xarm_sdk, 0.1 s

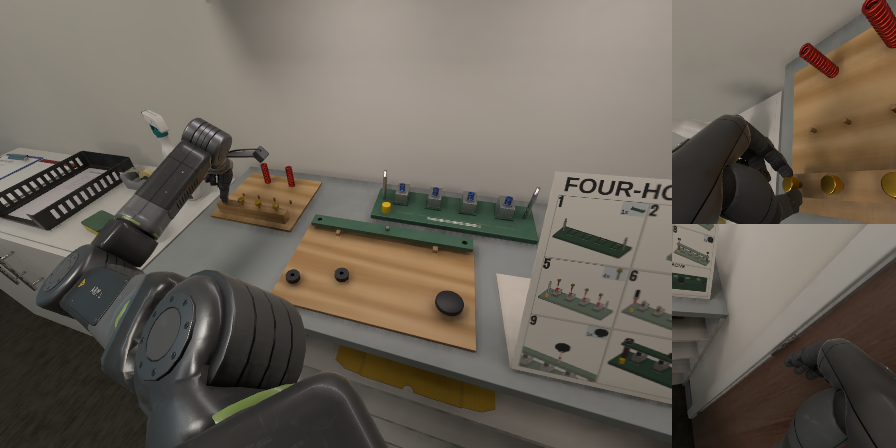R 346 -362 312, 0 0 -100, 100 0 0, 96, tips 15 -12 123, 21 106 124, 4 106 125, -13 107 122, -28 104 102. L 81 783 60, -25 8 -97, -29 -96 0, 4, tips 15 -32 124, 16 -59 125, 6 -44 73, -10 -40 65, -21 -39 59. Base. Head 62 39. Camera 70 77 493, 31 69 -66, 88 -47 -7
right.set_servo_cartesian([346.4, -362.2, 312.0, 180.0, 0.0, 90.0])
right.set_gripper_position(850)
right.move_thumb(15.0, -12.0, 123.1)
right.move_index(21.1, 105.6, 124.2)
right.move_middle(3.9, 106.2, 125.3)
right.move_ring(-12.5, 106.7, 121.6)
right.move_little(-28.2, 104.4, 102.2)
left.set_servo_cartesian([81.2, 783.4, 59.7, -179.8, 15.1, -17.0])
left.set_gripper_position(38)
left.move_thumb(15.4, -32.1, 124.0)
left.move_index(15.9, -59.1, 125.1)
left.move_middle(6.3, -43.7, 72.7)
left.move_ring(-9.6, -40.2, 64.7)
left.move_little(-21.0, -39.1, 58.7)
base.move(0.0, 0.0, 0.0)
head.move(62.2, 39.2)

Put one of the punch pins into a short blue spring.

right.set_servo_cartesian([346.4, -362.0, 312.1, 180.0, 0.0, 90.0])
left.set_servo_cartesian([81.1, 783.7, 64.6, -179.8, 15.1, -17.0])
left.set_gripper_position(0)
left.move_thumb(16.3, -41.1, 121.2)
left.move_index(16.8, -51.2, 122.3)
left.move_middle(6.3, -43.7, 69.8)
left.move_ring(-9.6, -40.1, 61.8)
left.move_little(-20.5, -39.1, 57.1)
base.move(-0.1, 0.1, 0.0)
head.move(62.0, 39.1)
